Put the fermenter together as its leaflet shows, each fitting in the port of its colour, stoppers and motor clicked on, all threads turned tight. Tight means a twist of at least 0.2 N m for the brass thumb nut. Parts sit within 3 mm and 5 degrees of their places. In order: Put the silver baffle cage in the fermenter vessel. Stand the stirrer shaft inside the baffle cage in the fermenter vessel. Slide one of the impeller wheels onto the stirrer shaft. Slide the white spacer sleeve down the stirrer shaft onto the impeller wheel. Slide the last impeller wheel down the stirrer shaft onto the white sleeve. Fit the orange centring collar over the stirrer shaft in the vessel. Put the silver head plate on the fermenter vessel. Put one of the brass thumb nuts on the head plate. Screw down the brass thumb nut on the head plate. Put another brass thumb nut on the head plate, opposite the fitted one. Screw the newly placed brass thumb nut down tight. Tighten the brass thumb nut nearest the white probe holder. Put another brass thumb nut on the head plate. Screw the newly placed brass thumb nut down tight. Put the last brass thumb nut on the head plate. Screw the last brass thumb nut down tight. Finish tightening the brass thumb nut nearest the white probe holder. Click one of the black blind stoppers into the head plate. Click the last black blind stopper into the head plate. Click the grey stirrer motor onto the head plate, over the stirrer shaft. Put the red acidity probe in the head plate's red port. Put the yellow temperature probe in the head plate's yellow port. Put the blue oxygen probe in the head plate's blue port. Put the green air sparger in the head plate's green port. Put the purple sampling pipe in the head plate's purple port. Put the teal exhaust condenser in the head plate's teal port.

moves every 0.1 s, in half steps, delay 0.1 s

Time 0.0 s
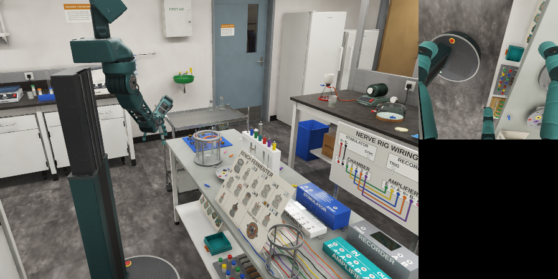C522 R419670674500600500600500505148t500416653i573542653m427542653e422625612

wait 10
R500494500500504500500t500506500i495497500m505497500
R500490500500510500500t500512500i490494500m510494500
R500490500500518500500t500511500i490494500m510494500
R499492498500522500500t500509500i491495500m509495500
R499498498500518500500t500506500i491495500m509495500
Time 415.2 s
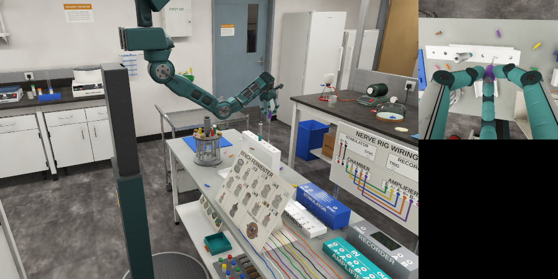C522 R580620642522595523489526404013t500485652i514508652m488507652e512603594

R408496506499536503500
R397496507498536501500
R392496505498534501500
R391496503499526503500
R390498501499518503500
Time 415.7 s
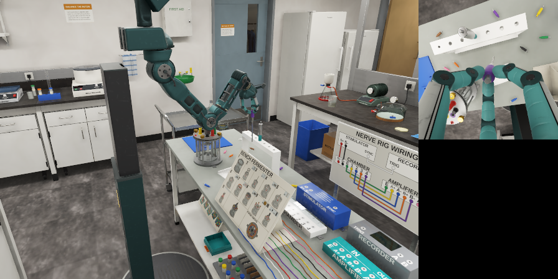C522 R554618643526595515461525412013t500485652i514508652m488507652e494618597

R390496501
R390496501498500501500
R390494506497490504500
R390494510497482504500
R394494519497476504500
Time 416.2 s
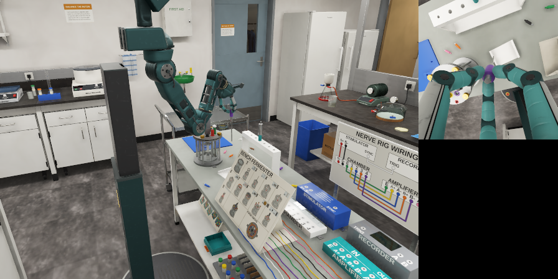C522 R524617644525595516462525411013t500485652i514508652m488507652e480624599

R396494529497472504500
R403490543497470504500
R408490559497470504500
R420490575497472504500
R433492587497474504500t500517491i478487485m521487486
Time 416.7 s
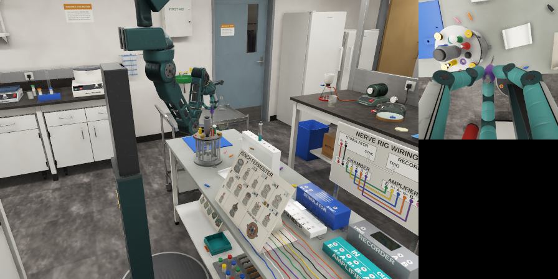C522 R499614657519596519486522404013t500485652i514508652m488507652e472624608

R446492592499480503500t500518489i476486483m523486484
R456492594499486503500t500519489i475485482m524486483
R467496580500492500500i475485482
R479504559i475485482
R488510535
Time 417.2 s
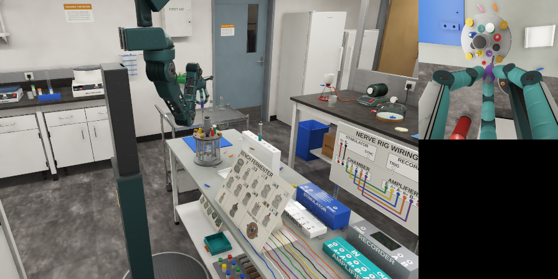C522 R488614679516597519496520402013t500485651i514508652m488507652e467619619

R495514513
R501514502501500502500t500517491i478487485m521487486
Rt500513493i482489489m517490490
hold
R500500500
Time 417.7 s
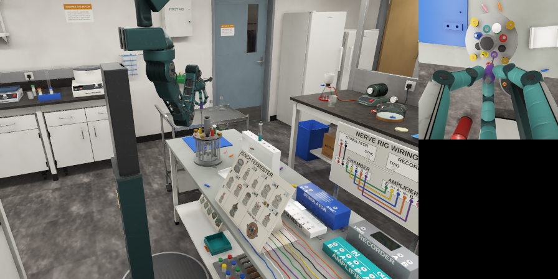C522 R488616680515597520496520402014t500485651i514508652m488507652e466619618

hold
R500504500
R500510500499500498500
R499516498
R497522499
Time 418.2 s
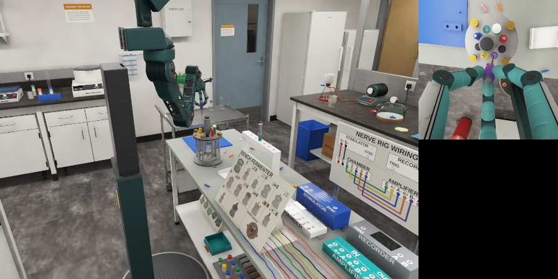C522 R488618680516597519496520402014t500485651i514508652m488507652e465620617

R498524501
R498526501
R500540500
R500562500
R501578497
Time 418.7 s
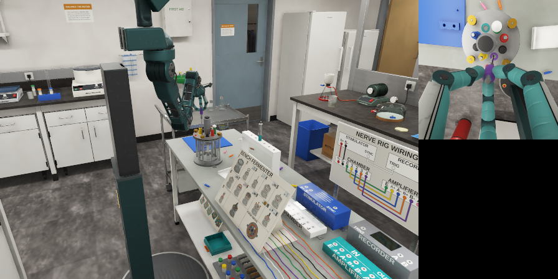C522 R487629681516597519496520402014t500485651i514508652m488507652e463625610

R501584497500500500500t500515493i481488488m518489489
R500584500t500517491i478487485m521487486
R500584500t500514492i481488487m518489488
R500574500t500517491i479487485m521487486
R500556500t500518490i476485483m523486484
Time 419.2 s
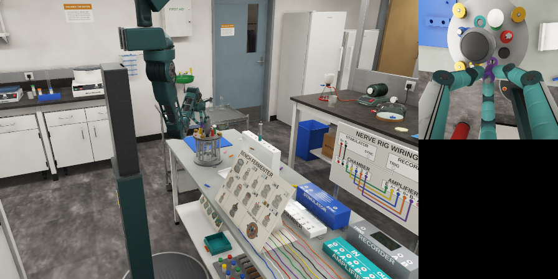C522 R487651681516597519496519402013t500485651i514508652m488507652e458630598

R500538500t500519489i475485482m524485483
R500528500t500514493i482488488m518489489
R500520500i482489489m517490490
R500514500i482489489
R500508500t500513493i482489488
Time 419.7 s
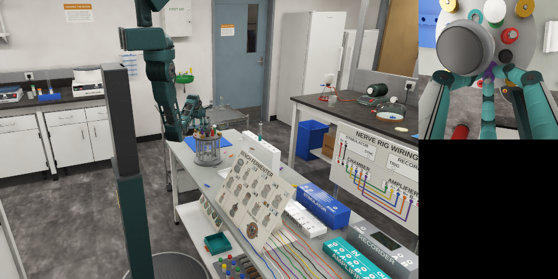C522 R487658681516597519496520402014t500485652i514508652m488507652e457632595

hold
hold
hold
R500502500500502500500
R500504500500506500500
R500506500500510500500
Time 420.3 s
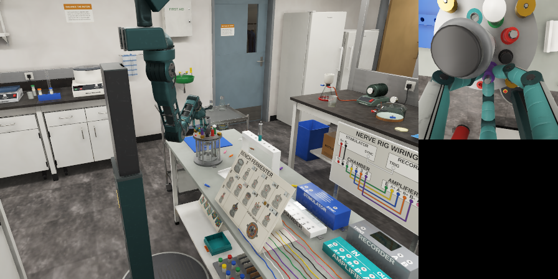C522 R487659681516597519494520402014t500485652i514508652m488507652e457632595

R500506500499510498500
R498506501500508500500
R498504501500506500500
Ri482488488m517489489
Ri482488488m517489489
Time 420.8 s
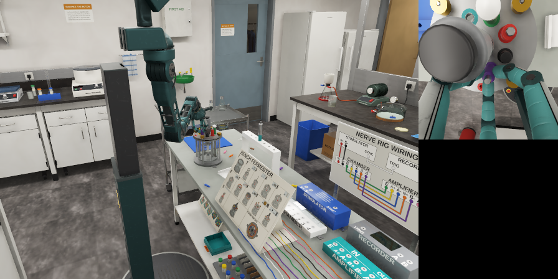C522 R487660681518597517488519403014t500485652i514508652m488507652e456632595

Ri482488488m517489489
Ri482488488m517489489
Rt500510495i487491492m513492492
Rt500504499i495497498m505497498
Rt500499500i501500500m499500500
Rt500499500m499501500
Rt500498499i501501499m499501499
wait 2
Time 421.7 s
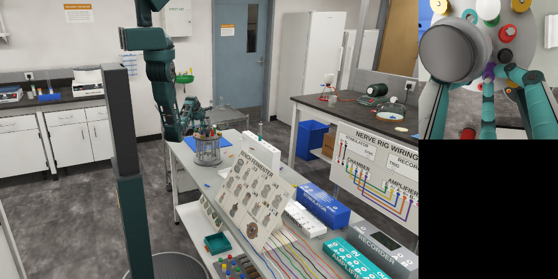C522 R487660681518597517488520403019t500482652i516509652m486508652e456632595

hold
R500496500
R500480500t500501500
R500462500
R500444500m499500500
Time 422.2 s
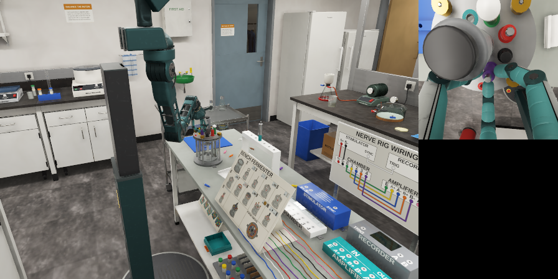C522 R487657681518597517488520403019t500482651i516509651m486508652e457631596

R502432499t500499501i500500501m498501501
R504430500
R513436498
R534442493500502500500t500499500
R557446489t500499500i501500500
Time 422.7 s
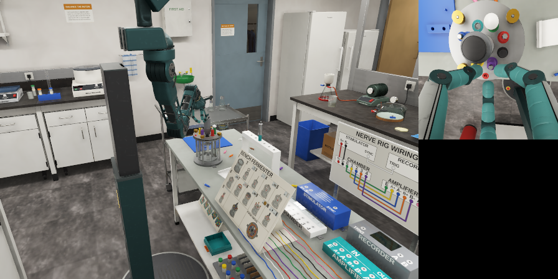C522 R489640680518597518488520403021t500482652i516509652m484509652e461628604

R575450486500502500500
R586454486502502499500
R596464483502504499500
R600474482
R602482481501502497500
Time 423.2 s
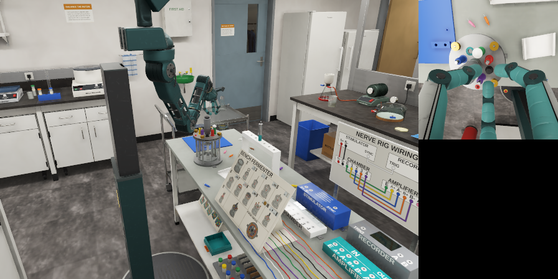C522 R511629677518597518485521403022t500481652i517510652m484509653e474622609

R603486480
R604490482503500496500
R604494482
R603502480502498499500
R603506480502498499500
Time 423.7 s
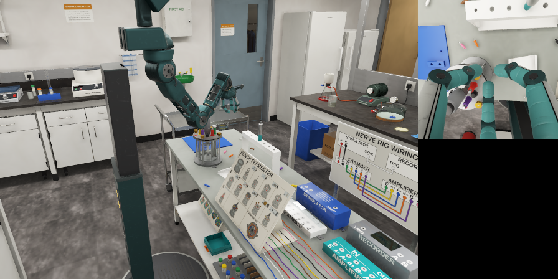C522 R539626672520596520486523404022t500481652i517510652m484509653e489616608

R604512482504496498500
R604516482503496496500
R602520481503496496500
R593522482504496498500
R575524485502496499500
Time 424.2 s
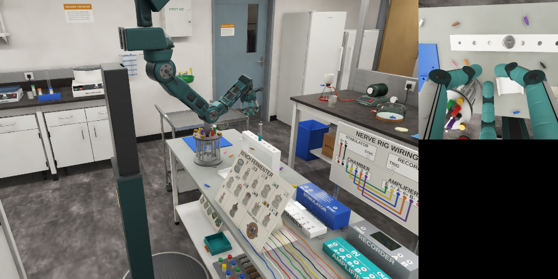C522 R566630667520595522490525404022t500481652i517510652m484509653e504607605

R553524490501496497500
R527522496
R508520498
R498514501
hold
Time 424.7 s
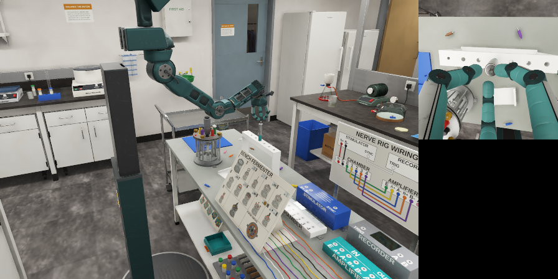C522 R576636665520595523492525404022t500481652i517510652m484509653e507604604

hold
hold
R502510499500498500500t500494500i505503500m494503500
R501522497t500493500i506504500m493504500
R499538498500498500500
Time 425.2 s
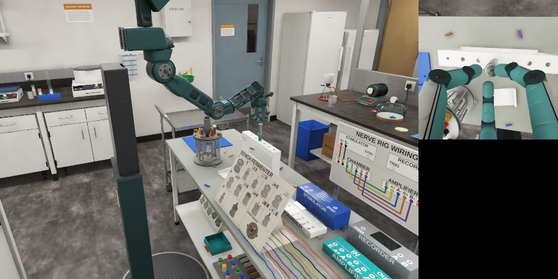C522 R576638665520595523493525404027t500478652i519511652m482511653e507604603

R500548500t500497500
R500542500
R500530500
R500516500
hold
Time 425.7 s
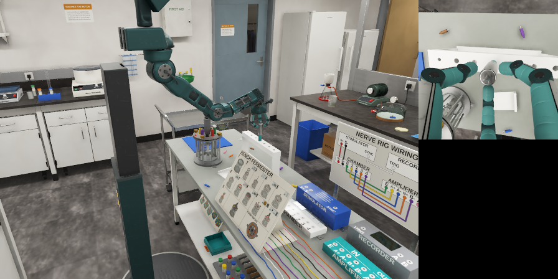C522 R576647665520595523493525403037t500473652i523513652m477513653e506606603

hold
hold
Rt500504500i496498500m505497500
hold
Rt500504500i496498500
Rt500504500i496497500m505497500
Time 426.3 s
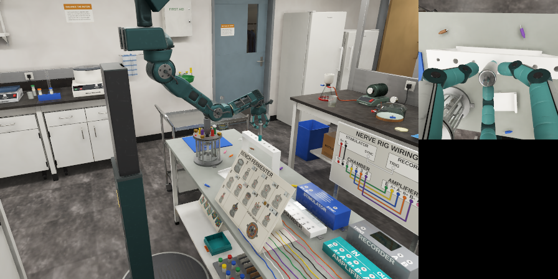C522 R576648665520595524493525404029t500477652i520512652m481511653e506606603

Rt500504500i496498500m505497500
Rt500504500i496497500m505497500
Rt500503498i495497497m506497497
Rt500511495i485491492m515491491
Rt500519490i476486484m524486483
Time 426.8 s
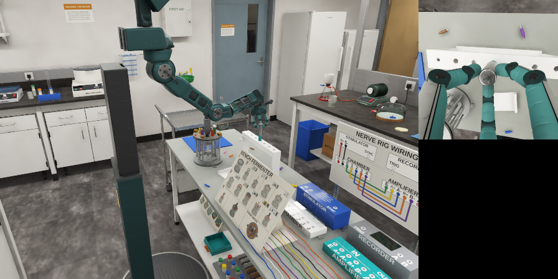C522 R576648665520595523493525403023t500479652i517510653m483510653e506606603

hold
R500488500t500514493i482489489m518489489
R500470500
R500452500
R500440500t500515493i481489489m519489489
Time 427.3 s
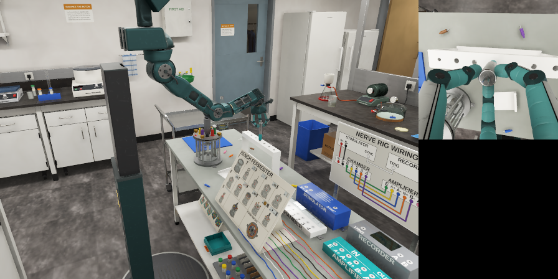C522 R576644665520595523493525403021t500480652i516510652m485509652e506605603

R491444504500496500500t500517492i478487487m522487487
R473460513500488500500t500519490i476486484m524486484
R452474520498478501500t500520490i475485484m525485483
R433478527498470501500
R423476534499466503500t500519490i475485483
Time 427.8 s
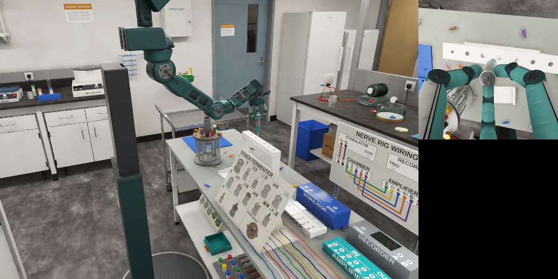C522 R569633668518595525504525403021t500481652i516509652m485509652e505605605

R420476536499464503500
R421476535498462501500
R421478535498462501500
R421478535496462502500
R423476534496462502500
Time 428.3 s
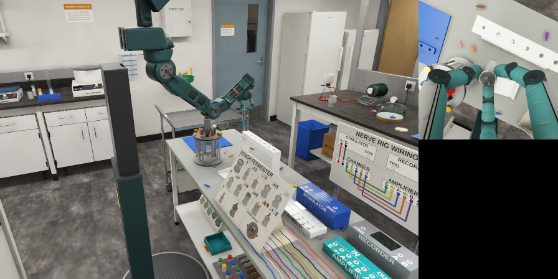C522 R547627678508596528536524410020t500481651i516509652m485509652e501605611

R425476533498464501500
R425476533498464501500
R425476533498462501500
R425478533498462501500
R427480532498464501500
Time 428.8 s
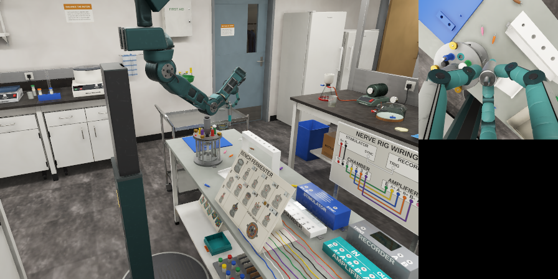C522 R527621686499596527565521427020t500481651i516509652m485509652e497602619

R429480532498466501500
R436488528498468501500
R441498526498470501500
R450508521498474501500
R458512520498480501500
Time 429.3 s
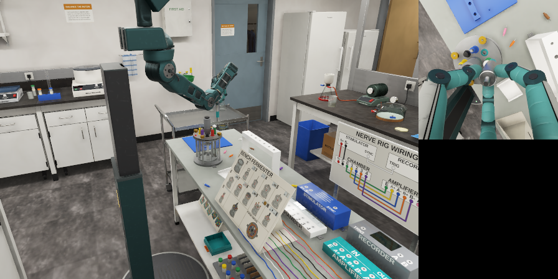C522 R509619694491597523583520449020t500481651i516509652m485509652e493598627

R471524514500486500500
R486544507500492500500
R494554501
R499548498
R501530497
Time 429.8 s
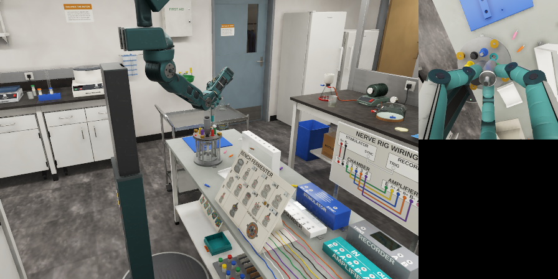C522 R504629697489597522588520456020t500481651i516509652m485509652e490601627

R502512499
R500502500
hold
hold
R499506498503500501500
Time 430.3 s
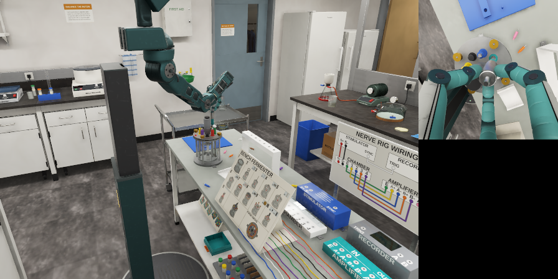C522 R504632697489597522588520456020t500481651i516509652m485509652e489602626

R501514497
R500518496503500501500
R501518497503500501500
R499518498
R500514500
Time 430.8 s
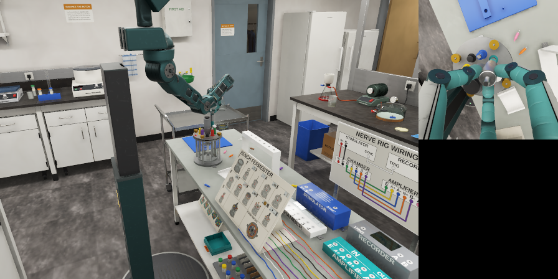C522 R504636696488596524587522457020t500481651i516509652m485509652e489604624

R500510500
R500508500
hold
hold
hold
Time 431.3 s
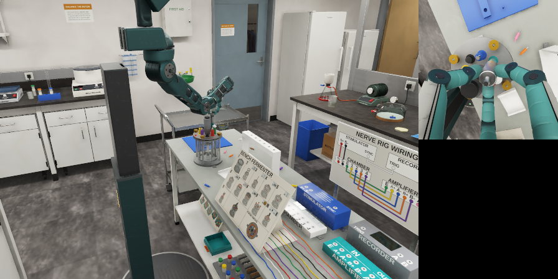C522 R504638696488596524587522457020t500481651i516509652m485509652e488605624

R499506498
R499516498
R502522499
R502522499
R500518500
R499510498
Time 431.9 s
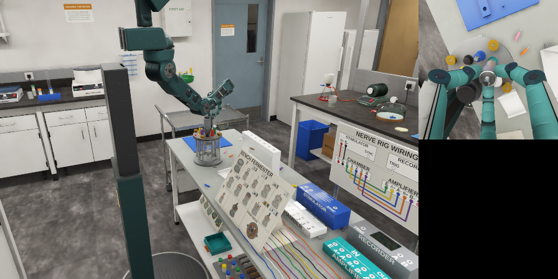C522 R504643696488596524587522457020t500481651i516509652m485509652e488606623

R499504498
R500500500
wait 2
Rt500510496i487492493m514492493
Rt500501500i499500500m501500500
Rt500499500i501500500m499500500
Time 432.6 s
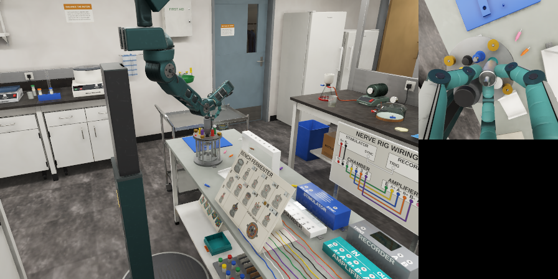C522 R504644696488596524587522457021t500481652i517510652m484509652e488606623

Rt500499500i501501500m499501500
Rt500498499i501501499m499501499
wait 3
Rt500501500i501500500m498501500
Rt500500501i501501501
R499490498t500499501
R499470498
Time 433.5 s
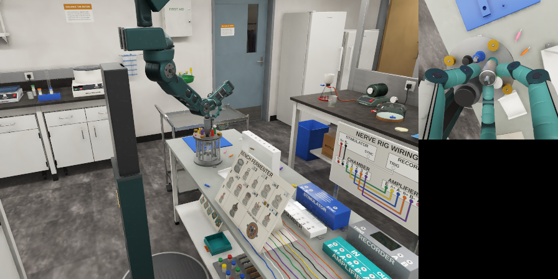C522 R504643696488596524587522457029t500477652i520512652m481511652e488606623

R499454498m499501500
R501446497500502500500
R501458497
R501480497
hold
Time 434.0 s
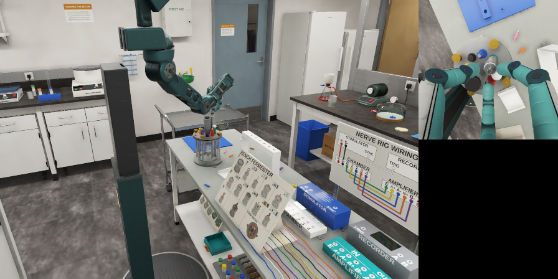C522 R504633696488596525587522456030t500477652i520512653m480512652e489604624

hold
R500500500
R502498495497504499500t500494500i505503500m495503500
R506498484496512500500t500488500i510506500m490506500
R509498472496522500500t500484500i514508500m486508500
R514496460494530501500t500483500i516509500m484509500
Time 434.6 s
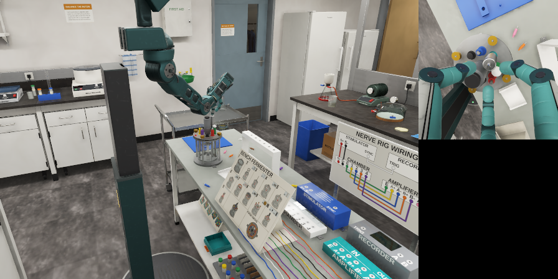C522 R505633693490597523583520448050t500466652i528516653m471517652e488607622

R515494453490536502500t500482500i516509500m484509500
R517494452489538501500t500482500i517510500m484509500
R517496452489536501500t500487500m488507500
R517496452489536501500
R515496453489536501500t500497500
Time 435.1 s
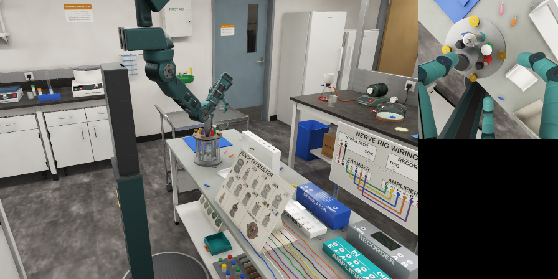C522 R510631680496599517561516422097t500443653i549528653m451528652e487613615

R515496453489538501500
R517494452491538500500
R516494450491536500500
R517496452489536501500
R517496452490536502500
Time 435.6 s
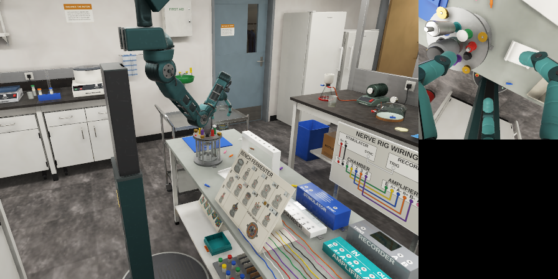C522 R514630666500600509530508405099t500442653i550529653m450529652e485618609

R518496454489536501500
R516496455489536501500
R512496461492530502500
R510496473494520501500
R507498486496510500500
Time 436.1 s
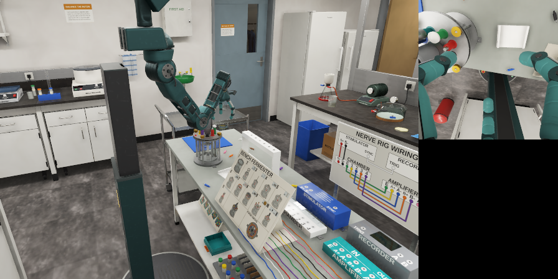C522 R518629656500600501502501400099t500442653i550529653m450529652e485619606

R502500495497504499500
hold
hold
hold
Rt500495500i505503500m495503500
Rt500489500i510506500m490506500
